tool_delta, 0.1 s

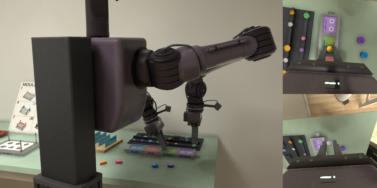R 212 399 1144, 0 100 0, -27 0 -96, 22. L 97 458 1235, 43 90 -12, -27 0 -96, 22. Base. Camera 497, 0 18 98, 100 1 0

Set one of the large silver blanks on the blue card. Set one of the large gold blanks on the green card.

R500500500500500500497 L499500502500500500510 B500500500
